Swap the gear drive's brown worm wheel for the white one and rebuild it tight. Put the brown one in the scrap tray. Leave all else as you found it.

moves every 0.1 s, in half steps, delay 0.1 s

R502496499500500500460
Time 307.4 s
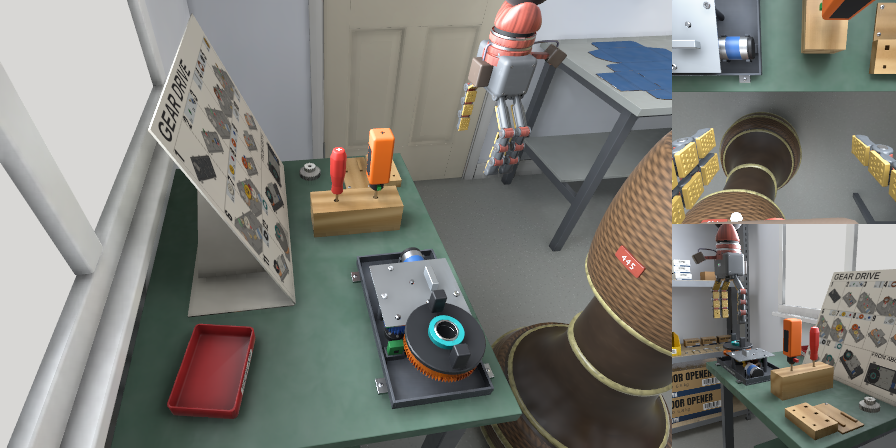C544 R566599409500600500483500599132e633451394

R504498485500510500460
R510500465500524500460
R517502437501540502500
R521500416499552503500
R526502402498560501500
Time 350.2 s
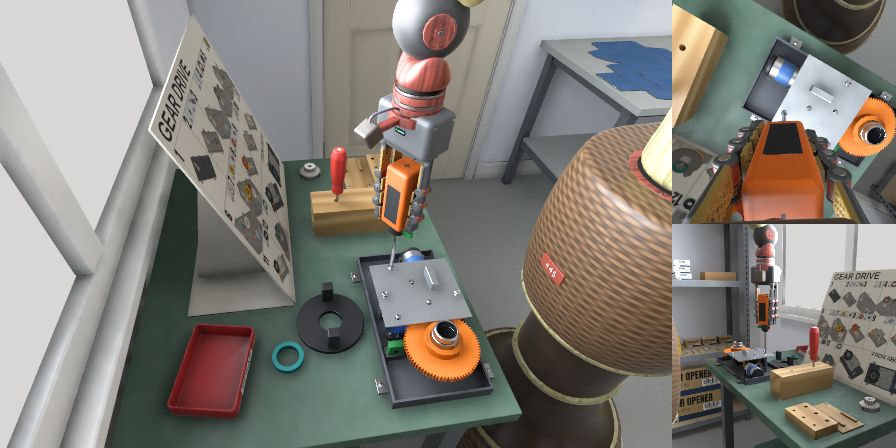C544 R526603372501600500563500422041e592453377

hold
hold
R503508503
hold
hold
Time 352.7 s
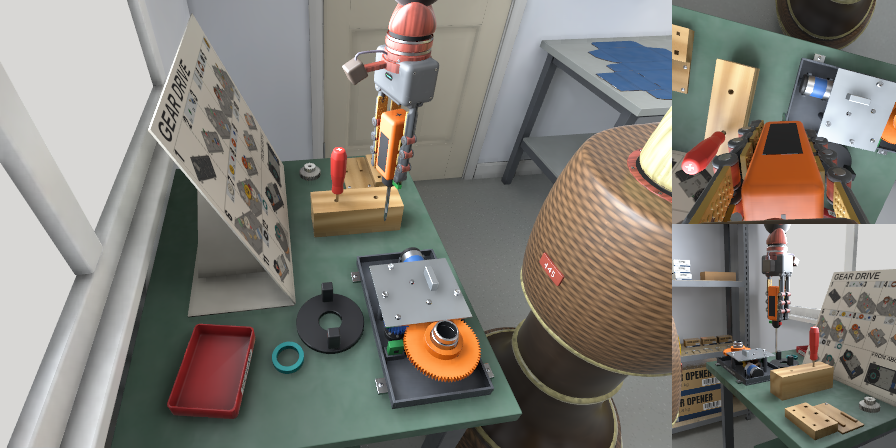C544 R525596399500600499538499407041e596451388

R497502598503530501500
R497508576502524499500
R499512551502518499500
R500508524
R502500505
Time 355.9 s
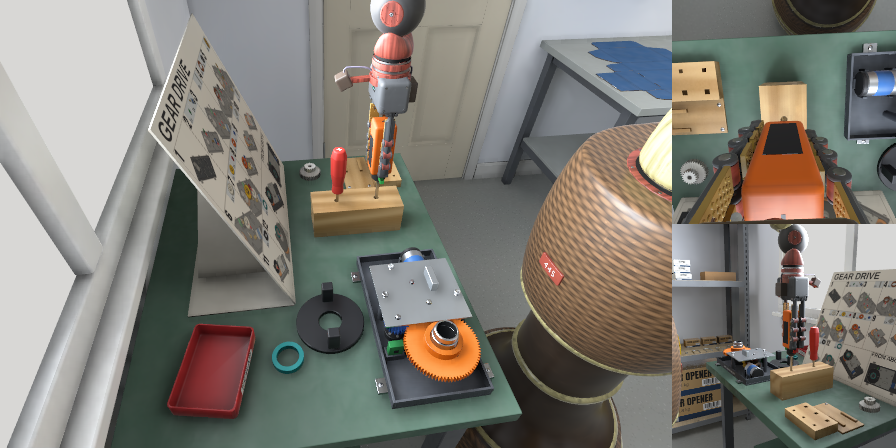C544 R524615422500600500513500401041e584462401

hold
hold
hold
hold
hold
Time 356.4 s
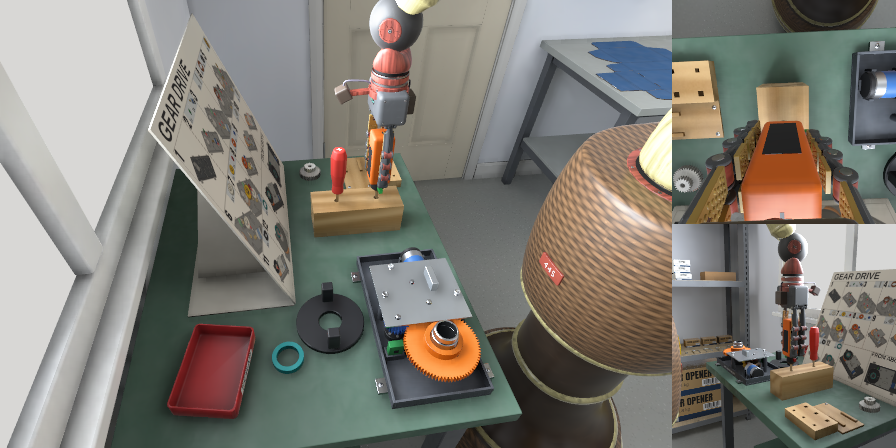C544 R525619421500600500513500401053e581464401

hold
R501470497
R501438497
R502404499501500502500
R505392498
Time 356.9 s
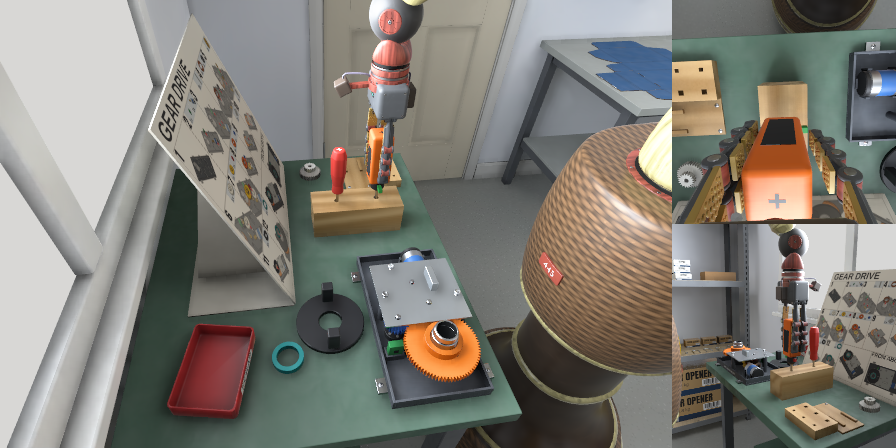C544 R524614421500600500513500401054e584461400

R502388499
R501400497499498498468
R504426489499492498500
R509452476499482498500
R518478452500464500500
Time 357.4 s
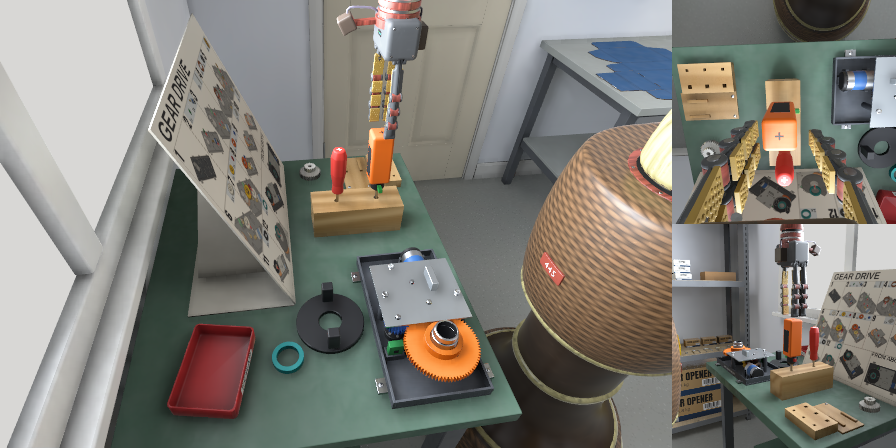C544 R525589421499600500515500401054e599450395

R524492432500446500500
R531502413500434500500
R532506406500428500500
R532516411500430500500
R530530420499434498500
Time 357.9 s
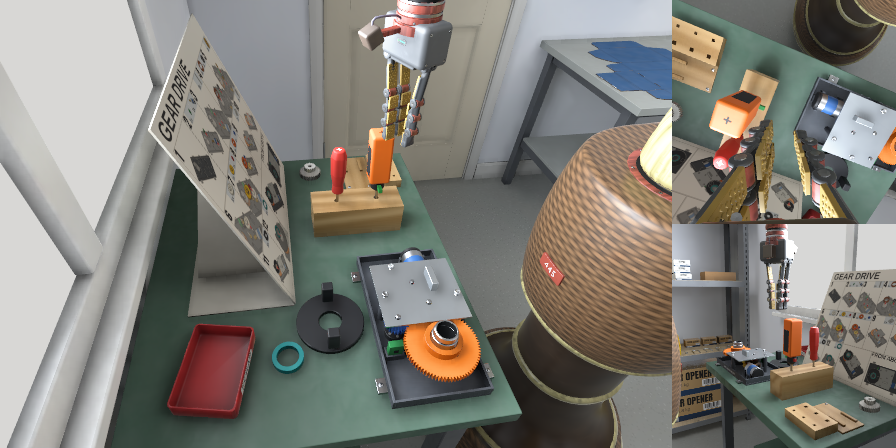C544 R530588403499600501558501419022e605447387

R529552423497438499500
R529570423497438499500
R530580420498436501500
R529582419498434501500
R528578421498436501500
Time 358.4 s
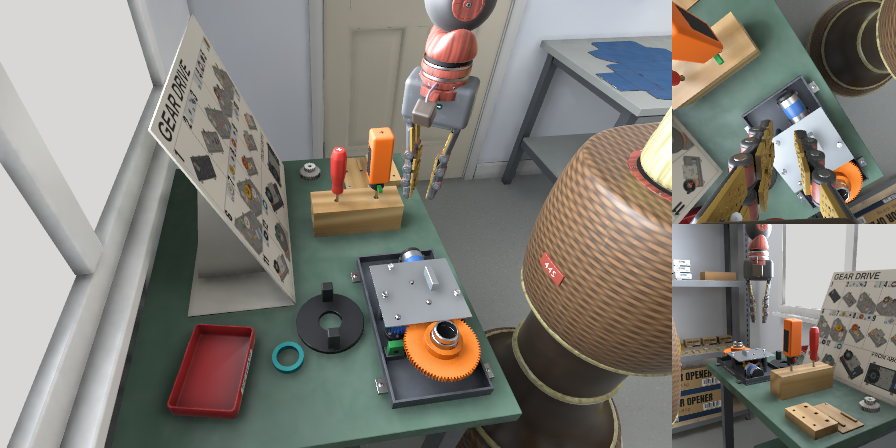C544 R537602383500600501593500464022e601450381

R528574426498440501500
R524560441498452501500
R518544459498466501500
R508522479498482501500
hold
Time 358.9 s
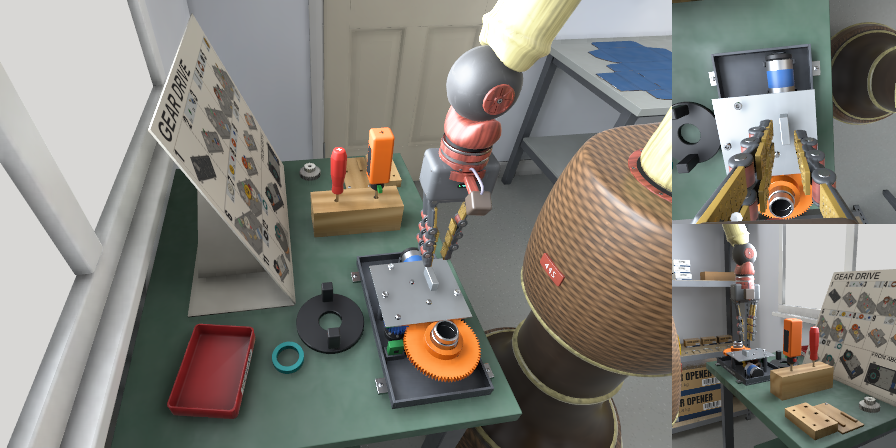C544 R543619365500600501600500510022e591458372

hold
R502496504498500501500
hold
hold
hold
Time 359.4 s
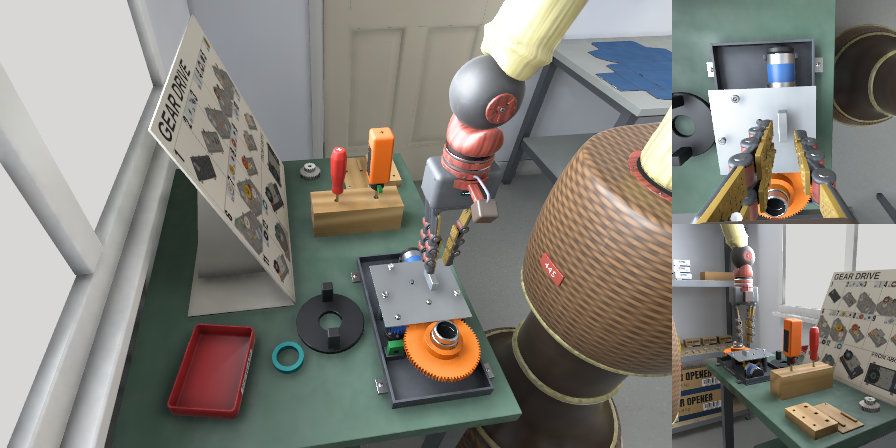C544 R543620364500600500599500513022e591458372

hold
R499498503
R500498504
hold
R502496504
hold
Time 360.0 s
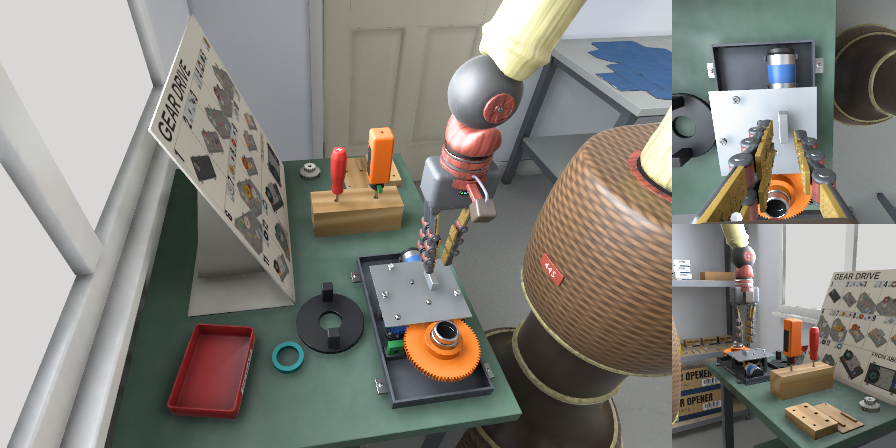C544 R543620365500600500599500513022e590458372

hold
R501512502
R500526500
R503538501
R503538501
R503532503
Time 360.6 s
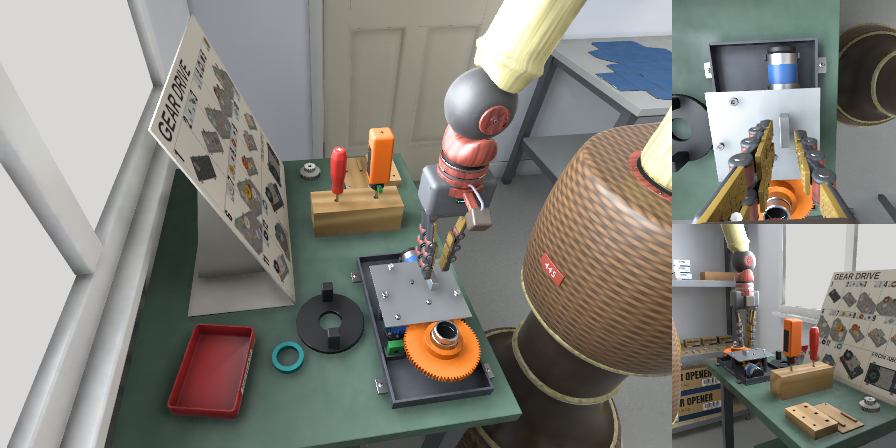C544 R543625365500600500599500513022e586461371

R501524502500500500478
R501512502
R503504501
hold
hold
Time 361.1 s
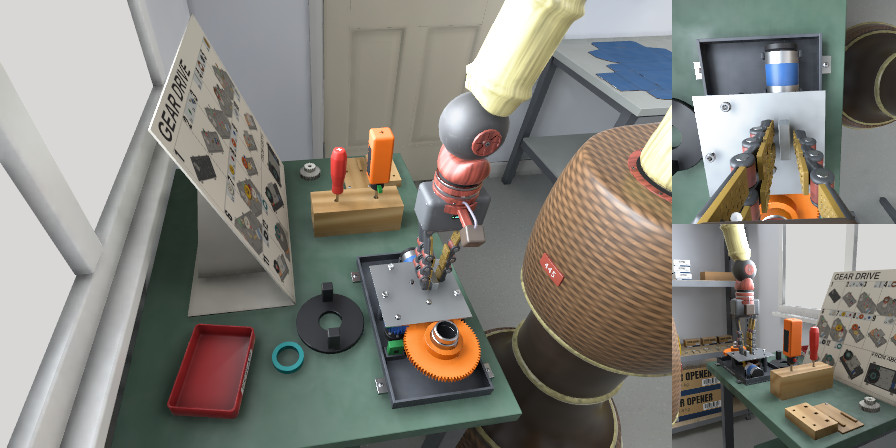C544 R543631365500600500599500513017e582465371

hold
hold
hold
hold
hold
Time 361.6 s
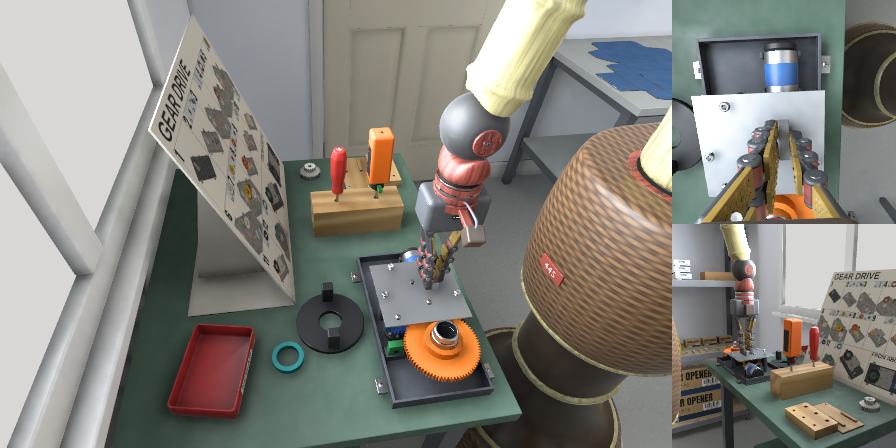C544 R543631365500600500599500513012e582466371

hold
R501492502
R501486502
R501484502
R503486501
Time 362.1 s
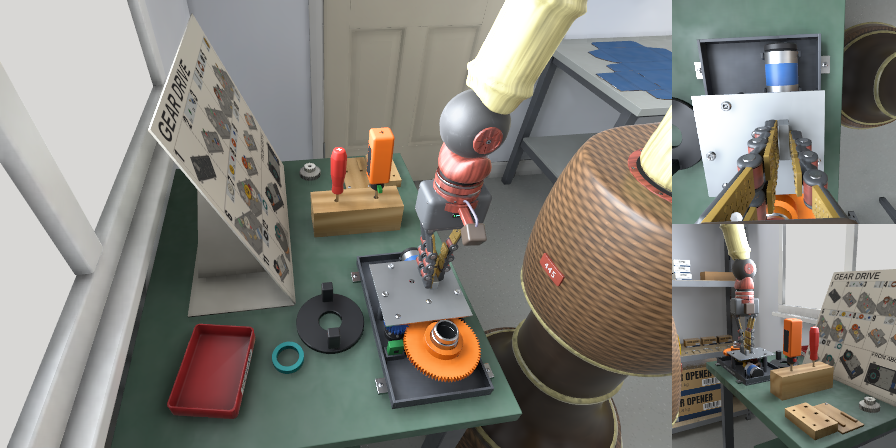C544 R543630365500600500599500513011e583465371

R501488502
R501488502
R501490502
R501490502
R501490502
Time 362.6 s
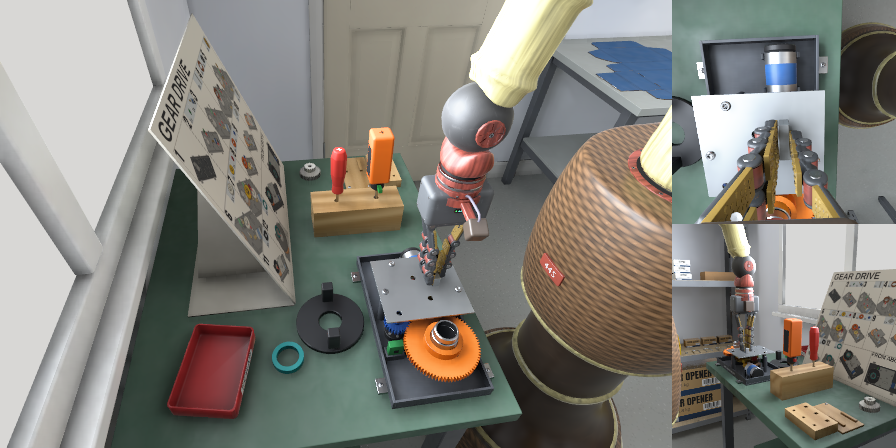C544 R543628365500600500599500513011e584463371

R501488502
R501488502
R501488502
hold
hold
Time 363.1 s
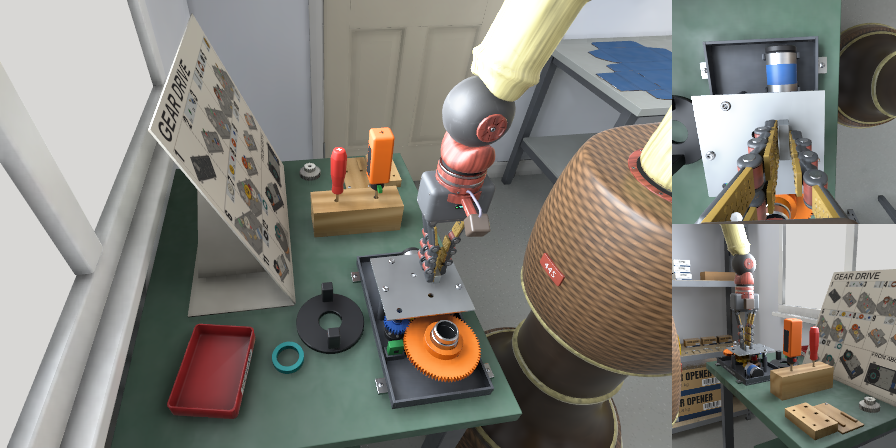C544 R543626365500600500599500513011e586462371

hold
R504476505
R509460509
R519462522
R534480540
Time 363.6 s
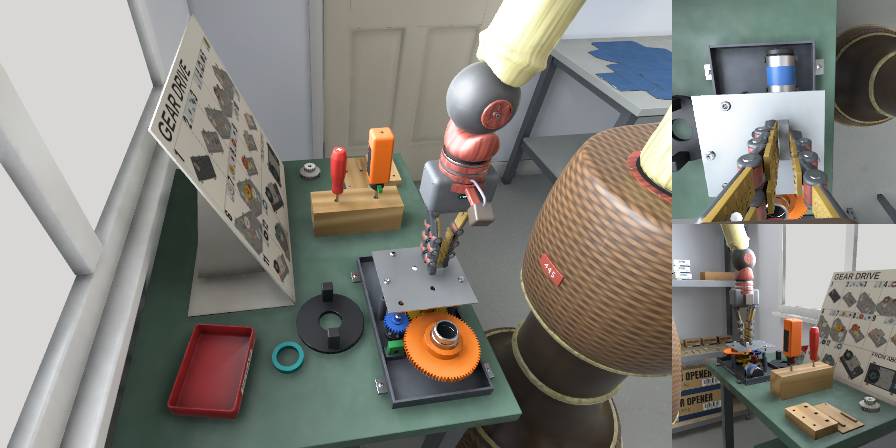C544 R544622366500600500599500513011e589459372

R549494563
R562500584
R575504602
R580506613
R579508620
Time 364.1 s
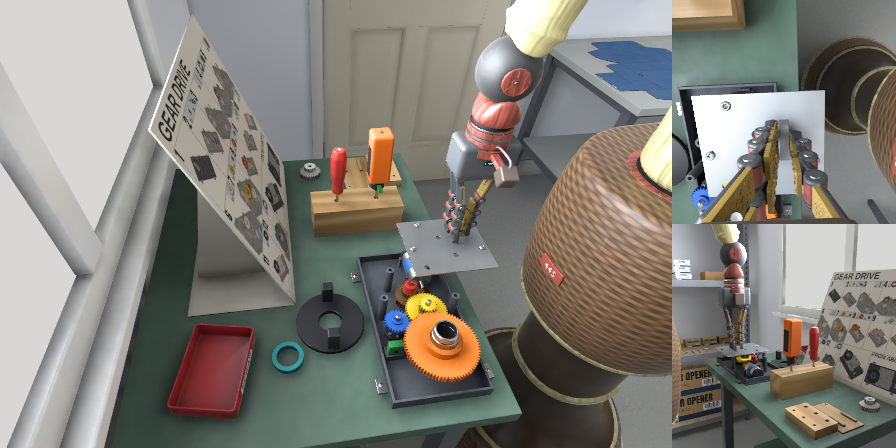C544 R558621385500600499599500513011e597456381

R574510622
R566510626
R561512628
R550512633
R535512638
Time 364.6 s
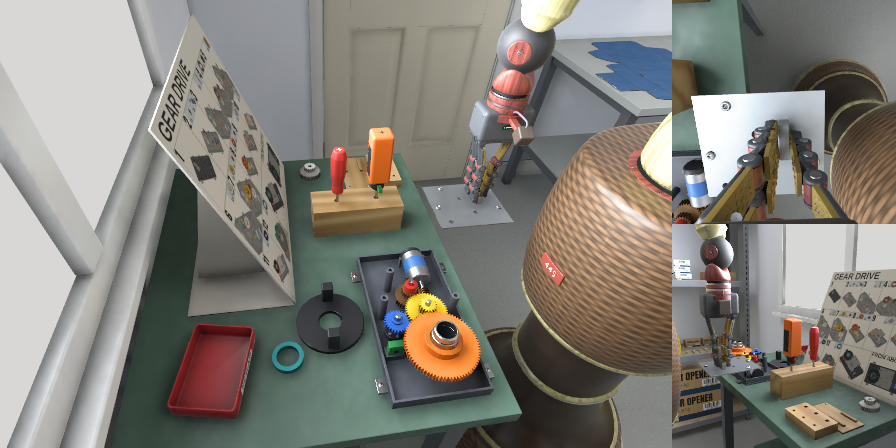C544 R575625417499600498599501513011e603456400

R511510640
R491510634
R463510625
R439510612
R412508595
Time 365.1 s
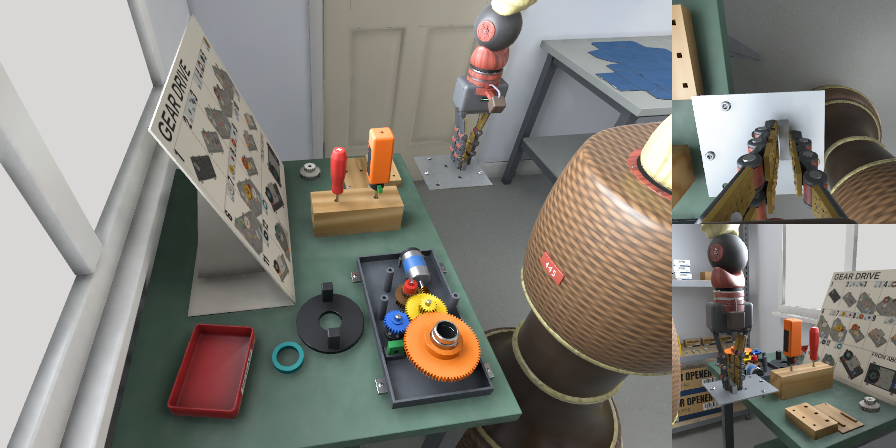C544 R574629450500600499599500513011e603463420

R392508582
R382508565
R384508549502500504500
R400508532
R423510520
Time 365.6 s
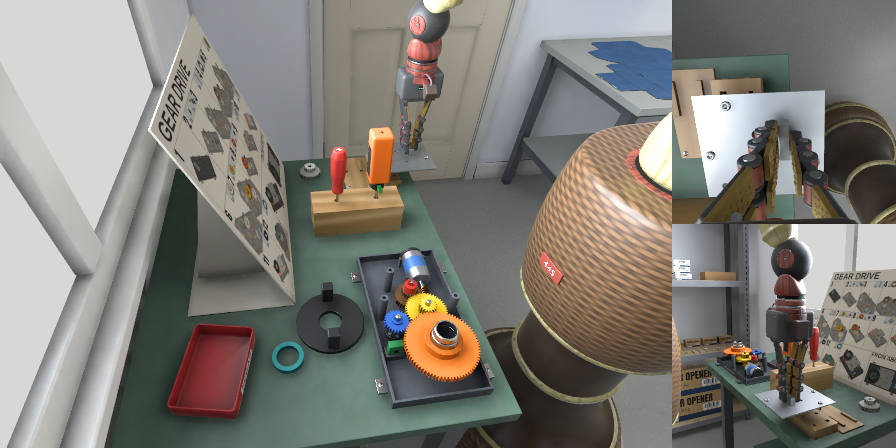C544 R546632468501600499599499513011e589474430

R453522508
R476530505
R492532502
R498526501
R501518497
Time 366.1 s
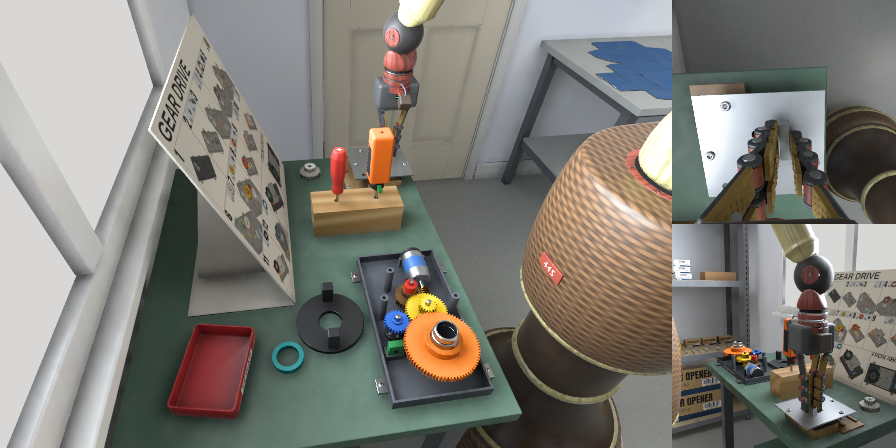C544 R537639471500600500599500513011e581482433

R503514497500500500510
hold
R502498499
hold
hold
